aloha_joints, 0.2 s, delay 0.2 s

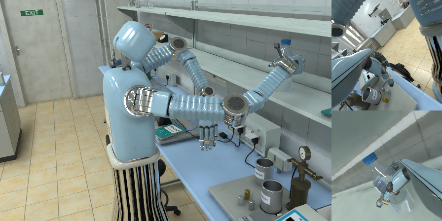R joints 70 48 -30 61 -77 45 -140, 719 -102 595, -6 95 -31, 100 7 2, 108, tips 16 26 127, 25 152 127, 7 152 127, -11 152 122, -27 151 107. L joints 106 36 -120 107 4 26 73, 315 -99 270, 0 0 -100, 44 90 0, 56, tips 16 -53 128, 25 -125 127, 6 -126 128, -11 -126 122, -27 -129 106. Torso joints 641. Camera -242 -1197 927, 30 88 -37, 94 -35 -5
[1.854, 0.636, -2.095, 1.876, 0.070, 0.450, 1.270, 0.52, 0.016, -0.053, 0.128, 0.025, -0.125, 0.127, 0.006, -0.126, 0.128, -0.011, -0.126, 0.122, -0.027, -0.129, 0.106, 1.219, 0.830, -0.530, 1.068, -1.341, 0.778, -2.435, 1.00, 0.016, 0.026, 0.127, 0.025, 0.152, 0.127, 0.007, 0.152, 0.127, -0.011, 0.152, 0.122, -0.027, 0.151, 0.107, 0.641]

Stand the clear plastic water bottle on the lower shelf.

[1.855, 0.633, -2.094, 1.875, 0.071, 0.449, 1.271, 0.52, 0.017, -0.053, 0.128, 0.025, -0.125, 0.127, 0.007, -0.127, 0.128, -0.012, -0.127, 0.122, -0.027, -0.129, 0.106, 1.212, 0.856, -0.480, 0.987, -1.274, 0.858, -2.538, 1.00, 0.016, 0.023, 0.127, 0.025, 0.156, 0.127, 0.007, 0.156, 0.127, -0.011, 0.156, 0.122, -0.028, 0.156, 0.103, 0.641]
